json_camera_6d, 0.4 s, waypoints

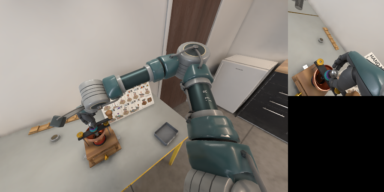R -242 123 436, 0 79 62, -85 -33 41, 29, tips 15 25 125, 23 68 125, 7 69 125, -10 40 66, -22 39 60. Base. Camera 587, 0 -79 -61
{"arm": {"position": [-0.242, 0.123, 0.436], "rotation": [-0.526, 0.525, -0.669, -0.850, -0.329, 0.410], "gripper": 0.029, "thumb": [0.015, 0.025, 0.125], "index": [0.023, 0.068, 0.125], "middle": [0.007, 0.069, 0.125], "ring": [-0.010, 0.040, 0.066], "little": [-0.022, 0.039, 0.060]}, "base": [0.000, 0.000, 0.000]}

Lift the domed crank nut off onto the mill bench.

{"arm": {"position": [-0.242, 0.123, 0.435], "rotation": [-0.526, 0.525, -0.669, -0.850, -0.329, 0.410], "gripper": 0.006, "thumb": [0.015, 0.031, 0.125], "index": [0.024, 0.066, 0.125], "middle": [0.007, 0.064, 0.125], "ring": [-0.010, 0.041, 0.065], "little": [-0.021, 0.039, 0.060]}, "base": [0.000, 0.000, 0.000]}
